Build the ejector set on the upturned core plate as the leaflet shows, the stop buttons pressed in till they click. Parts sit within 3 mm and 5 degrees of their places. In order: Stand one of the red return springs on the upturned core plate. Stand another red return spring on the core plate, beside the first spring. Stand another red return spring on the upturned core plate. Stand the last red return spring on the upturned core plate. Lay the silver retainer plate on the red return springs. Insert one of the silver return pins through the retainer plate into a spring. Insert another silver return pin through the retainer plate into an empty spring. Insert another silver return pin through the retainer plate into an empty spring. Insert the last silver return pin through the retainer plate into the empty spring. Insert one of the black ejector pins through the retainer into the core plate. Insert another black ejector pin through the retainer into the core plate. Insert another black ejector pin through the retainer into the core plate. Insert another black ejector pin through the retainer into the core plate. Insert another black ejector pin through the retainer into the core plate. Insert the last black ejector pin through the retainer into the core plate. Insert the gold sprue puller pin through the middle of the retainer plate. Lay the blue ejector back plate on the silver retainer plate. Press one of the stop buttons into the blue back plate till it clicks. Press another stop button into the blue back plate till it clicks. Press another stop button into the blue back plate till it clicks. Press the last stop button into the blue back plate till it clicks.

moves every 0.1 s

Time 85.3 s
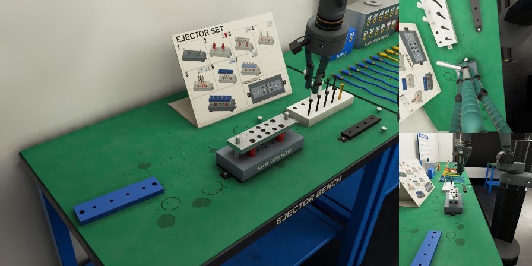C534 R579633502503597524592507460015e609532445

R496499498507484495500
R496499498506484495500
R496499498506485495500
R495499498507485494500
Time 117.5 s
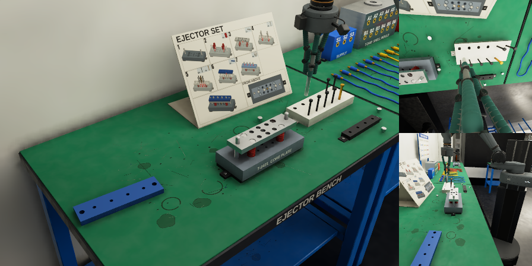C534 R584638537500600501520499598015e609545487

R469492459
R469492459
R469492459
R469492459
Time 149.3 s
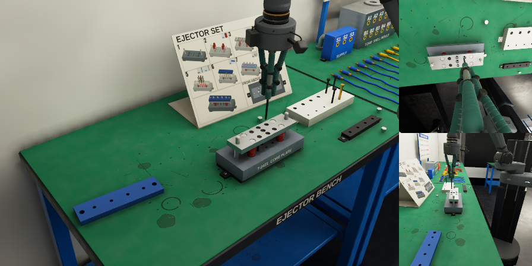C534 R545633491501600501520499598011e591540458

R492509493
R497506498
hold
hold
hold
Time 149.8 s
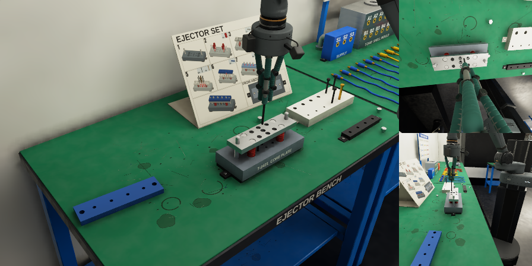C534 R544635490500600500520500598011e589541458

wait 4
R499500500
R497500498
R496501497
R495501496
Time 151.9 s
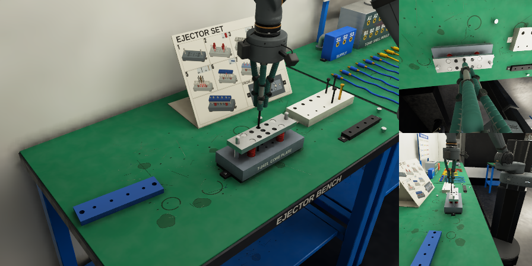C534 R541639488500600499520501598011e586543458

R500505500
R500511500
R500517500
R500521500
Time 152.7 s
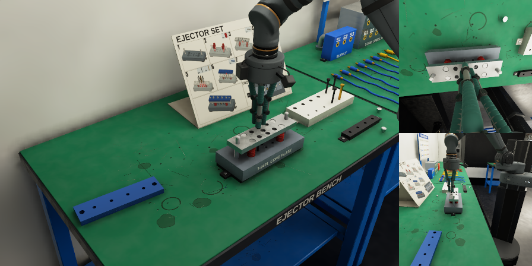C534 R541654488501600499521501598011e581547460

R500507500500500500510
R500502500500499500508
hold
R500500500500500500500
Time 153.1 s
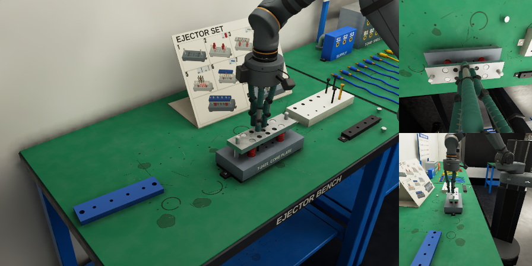C534 R541655488500600499520500598019e580548461

hold
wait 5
R500498500
R501494501
R504488504
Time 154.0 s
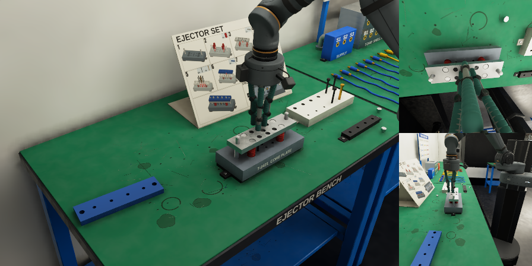C534 R541654488501600499520501598019e581547461

R509484509500500500507
R519486517
R528489526
R535494532
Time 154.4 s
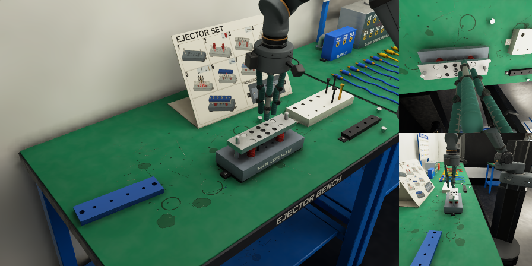C534 R548648495500600500520500598026e588544463

R538497534
R539499534
R538499534
R538500534
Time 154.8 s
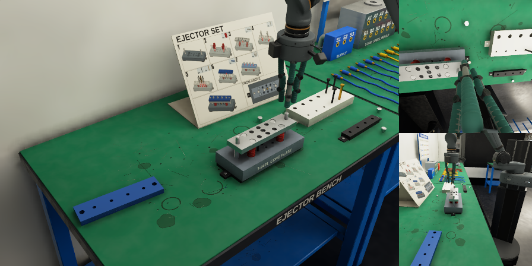C534 R565647510500600499520501598026e598542472

R539500535
R539499535
R538499535
R538500534
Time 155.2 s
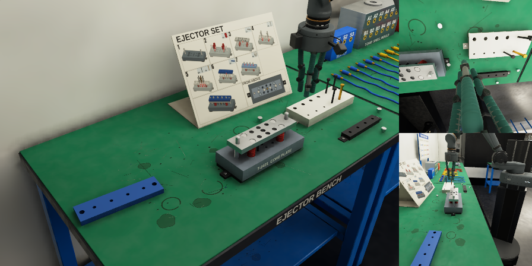C534 R583647525500600499520500598026e607542481

R538500534
R538500535501500500500
R538500535
R537503533
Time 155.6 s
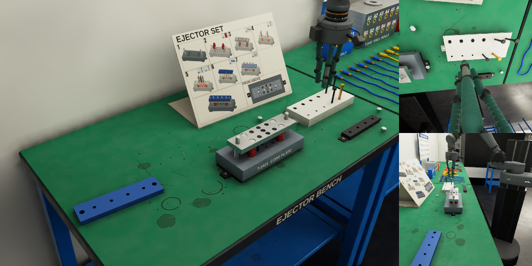C534 R597647538500600500520500598026e617545491

R535506531
R527510524
R518513516
R508511508
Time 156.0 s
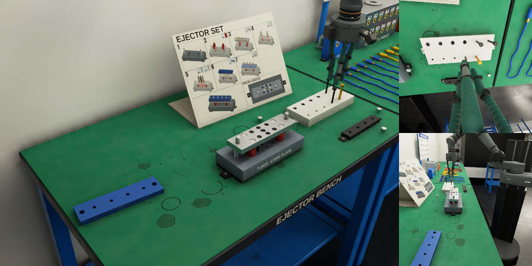C534 R612651550500600500520500598026e624549500

R502507502
hold
hold
hold
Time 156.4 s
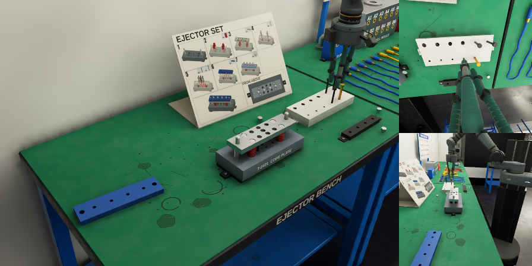C534 R613652551500600500520500598026e624550501

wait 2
R499502500
R499505500
R500510500
R500513499
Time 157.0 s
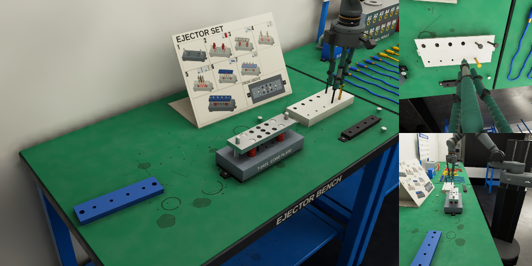C534 R612655551500600500520500598026e623551502

R500510499500500501500
R500505500500500501474
R500503501
R500502500
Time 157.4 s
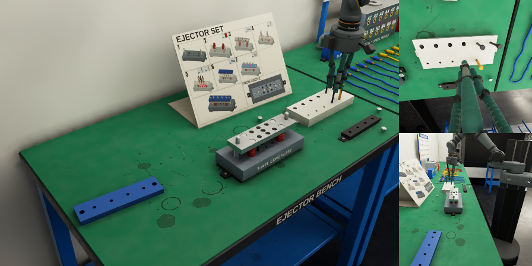C534 R612658551499600500520500598021e623552503

hold
hold
hold
hold
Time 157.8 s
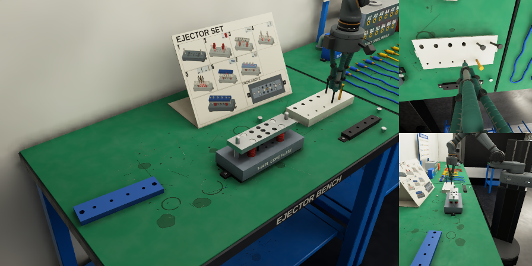C534 R612658551499600500520500598011e623552503

hold
R500498500
R500493500
R500483500
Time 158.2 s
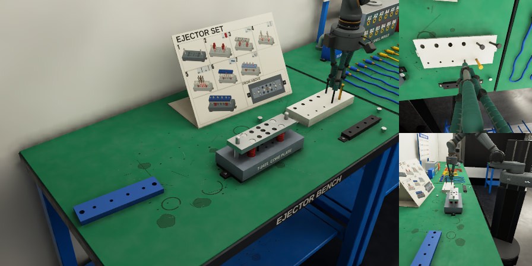C534 R612656551499600500520500598011e623551502

R500474500
R496468496
R491467490
R482472481
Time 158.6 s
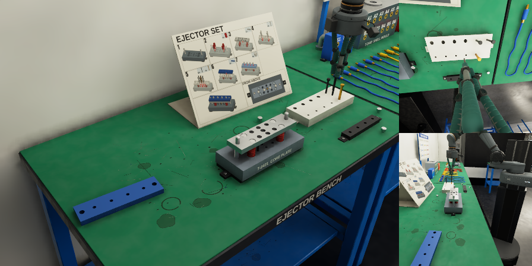C534 R611644549499600501520499598011e624546496

R474477472
R469484465
R466488463
R465491462
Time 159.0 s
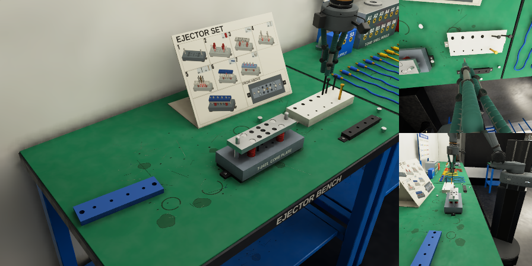C534 R597636535499600501520499598011e618540483

R466492462
R466492462
R465491462
R465491462
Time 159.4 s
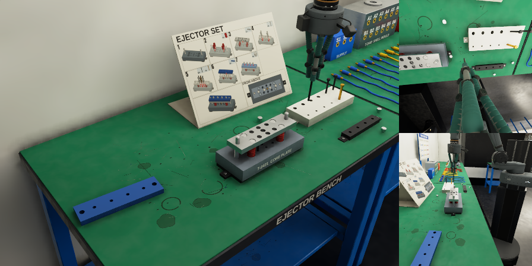C534 R580632516499600501520500598011e611536471

R465491462
R466491462
R466492463
R465493463
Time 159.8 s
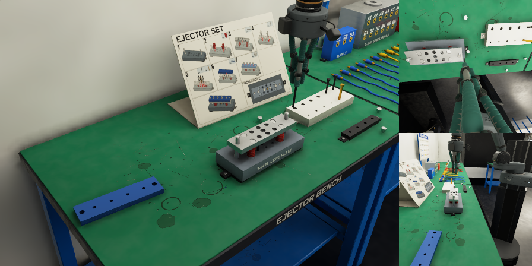C534 R565628500500600500520500598011e604535461

R465494462
R468500465500500500500
R472508469
R480515478
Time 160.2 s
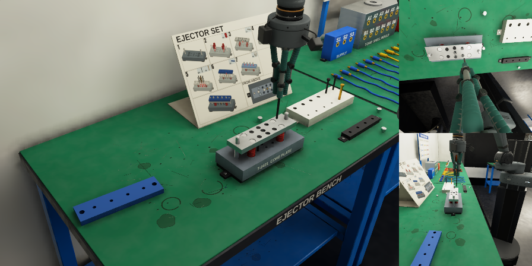C534 R552628486500600500520500598011e597536453

R488519488
R495515495
R499508499
R500503500
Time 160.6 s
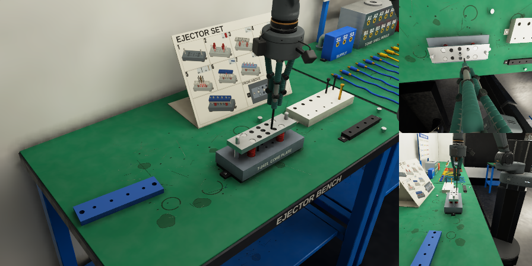C534 R549635483500600500520500598011e593537452

hold
hold
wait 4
R499500499
R497500498
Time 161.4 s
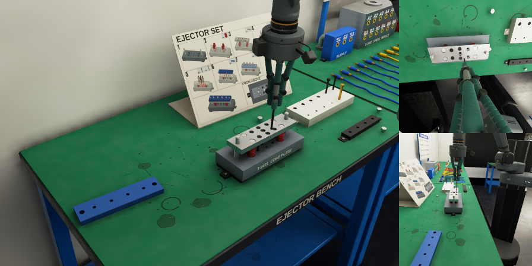C534 R549635483500600500520500598011e593537452

R496500497
R496501496
R496502496499500500500
R496502497
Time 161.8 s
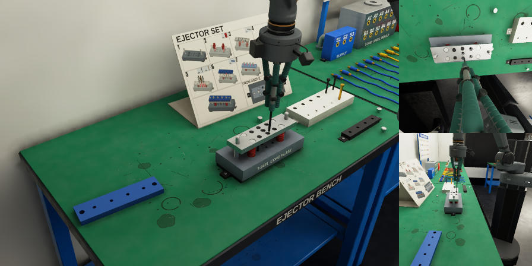C534 R547635481500600499520501598011e592538452

R497504498
R499505499
R500505500
R500505500
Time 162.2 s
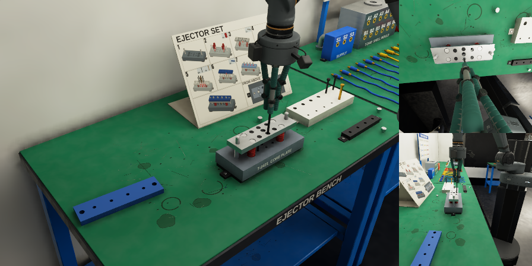C534 R546638481500600499520501598011e591538452

R500506500
R500504500
hold
hold
R500502500
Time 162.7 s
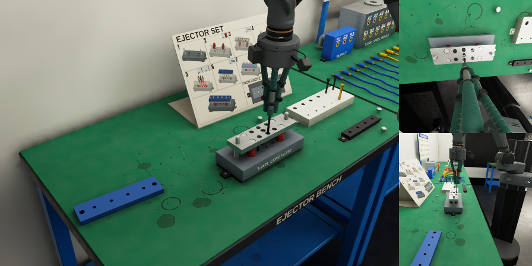C534 R546639481500600499520501598011e590539452

R500506500
R500512500
R500517500
R500520499
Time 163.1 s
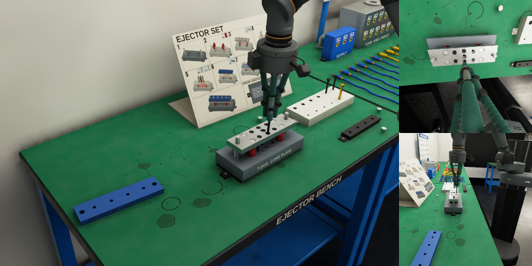C534 R546644481500600499520501598011e589540454

R500521499
R500521500
R500519500
R500513500
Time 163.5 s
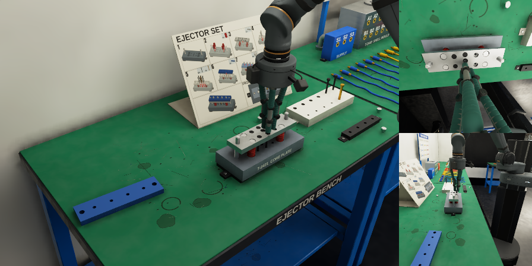C534 R546652481500600499520501598011e585543456

R500507500500500500510
R500502500500500500508
hold
hold
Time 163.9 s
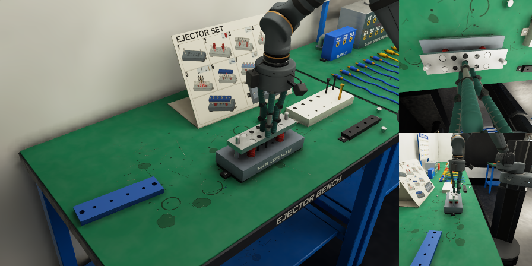C534 R546655481500600499520501598019e584544456

hold
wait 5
R500498500
R500495501
R503489505
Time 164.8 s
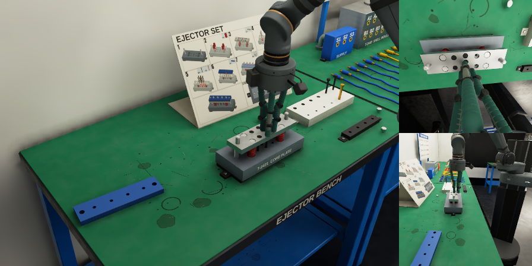C534 R546654481500600499520501598019e584543456

R508484510500500500507
R516485522
R524489532
R529494539
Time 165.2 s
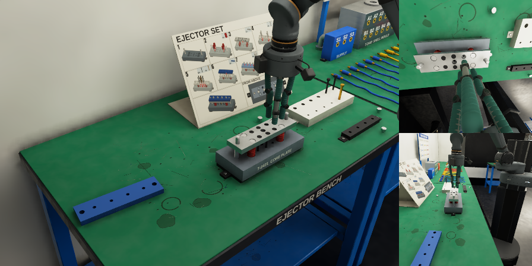C534 R551648488500600500520500598026e591541459

R530498542
R530499542
R531500542
R531500542
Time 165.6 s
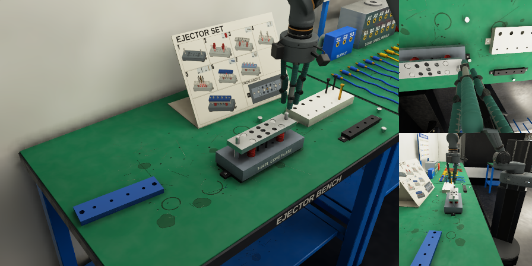C534 R567647508500600499520501598026e598541471

R531500542
R531500543
R531500543
R531500542501500500500
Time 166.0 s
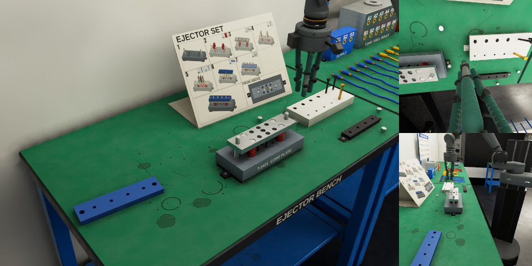C534 R581647526500600499520501598026e606544483

R531500542
R531500542
R530500542
R530500543
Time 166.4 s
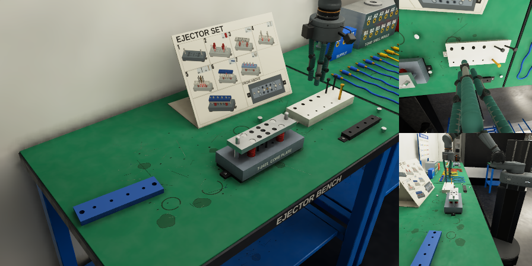C534 R594647545500600499520501598026e614549495

R530501542
R530502541
R528505539
R522509531
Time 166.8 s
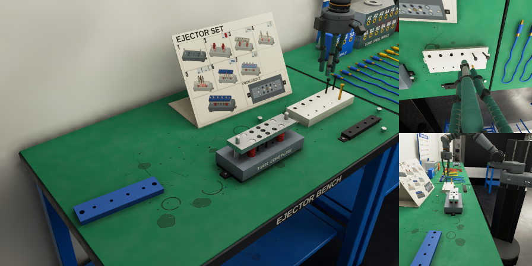C534 R608648563500600499520501598026e622557509

R515512521
R507510510
R501506503
hold
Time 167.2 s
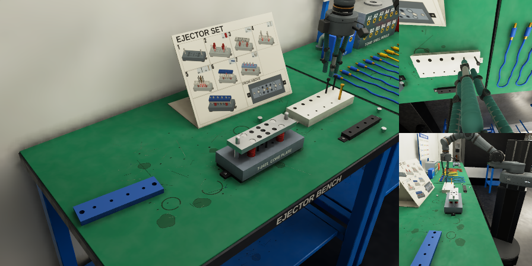C534 R612652568500600499520501598026e625562513

hold
hold
R501500500
hold
hold
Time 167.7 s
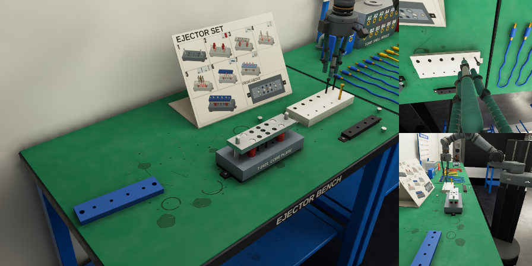C534 R612652568500600500520500598026e625562513

R500502500
R500506500
R499511500
R499514500
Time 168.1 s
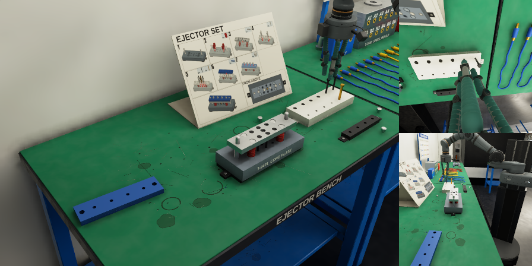C534 R612656568500600500520500598026e625563514

R500511500
R500506500500500500474
R500503500
hold
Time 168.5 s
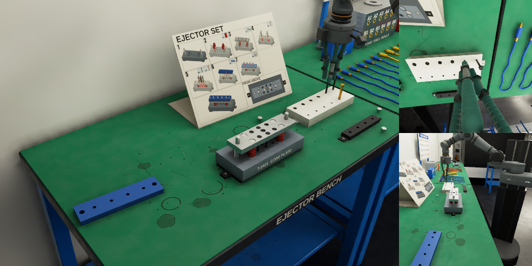C534 R612658568500600500520500598015e624564514

hold
R500500500
hold
hold
hold
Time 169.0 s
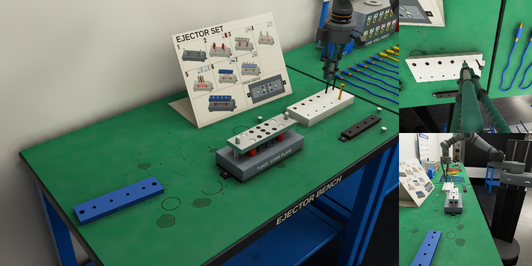C534 R612658568500600500520500598011e624564514

R500498500
R500493500
R500484500
R500476499
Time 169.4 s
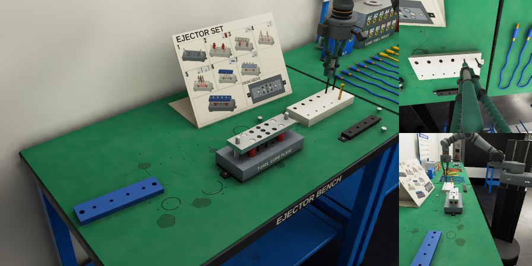C534 R612655568500600500519500598011e624563514

R498473497
R494475492
R485480481
R475485470
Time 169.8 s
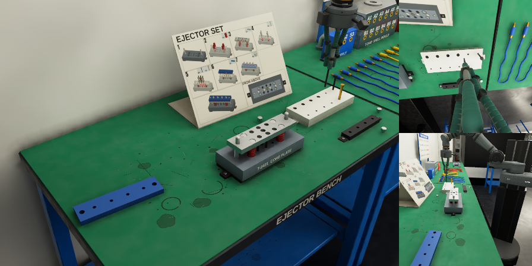C534 R607643563499600500520500598011e623557509

R469488463500500499500
R468490460
R468492459
R467493459
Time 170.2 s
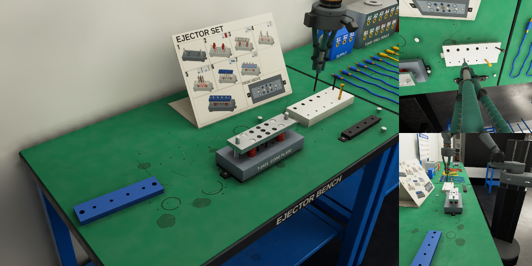C534 R594640547500600501520499598011e615547495

R467493459
R467493459
R467492459
R467492459
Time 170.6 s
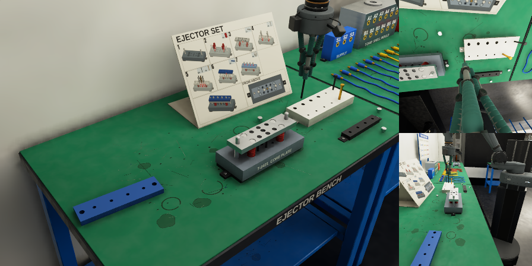C534 R578636527500600501520499598011e608542482

R467493459
R467493460
R467493460
R467494459500500500500
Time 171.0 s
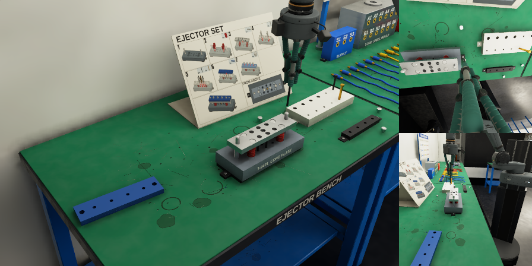C534 R563633510500600500520500598011e601539470

R468495460
R470498463
R476503472
R484507481
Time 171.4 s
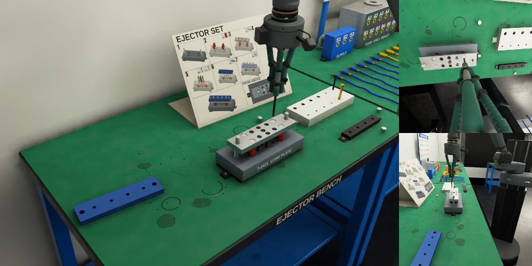C534 R551633495501600501520499598011e594539461

R492507490
R497505496
R500503500
hold
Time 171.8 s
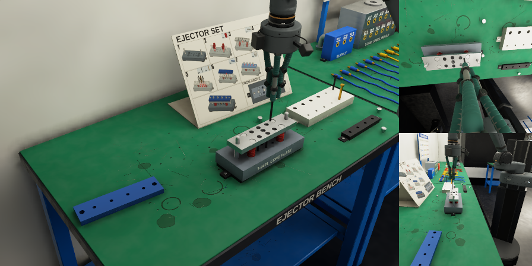C534 R550635494500600500520500598011e592540460

hold
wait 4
R499500499
R497500498
R495500497499500500500
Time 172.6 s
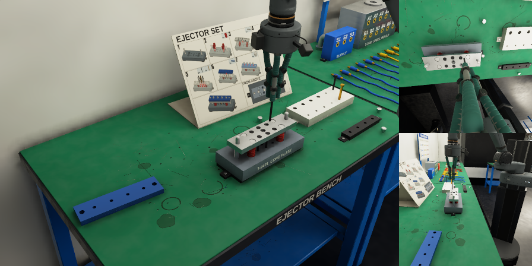C534 R549635493500600500520500598011e592540460

R495501496499500499500
R496502497499500499500
R496502498
R497503498
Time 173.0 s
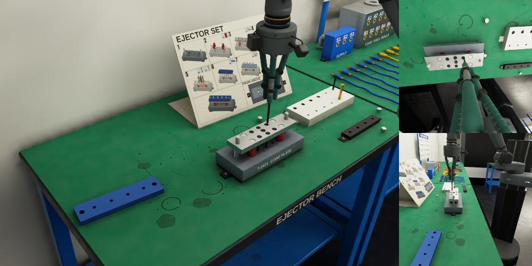C534 R547636492501600499520501598011e590541460

R499504499
R500505500
R500506500
R500506500
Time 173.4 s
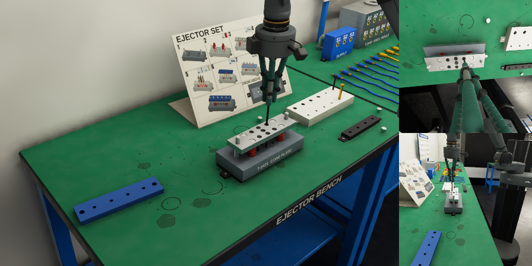C534 R547638492501600499520501598011e589541460

R500504500
hold
hold
R500502500
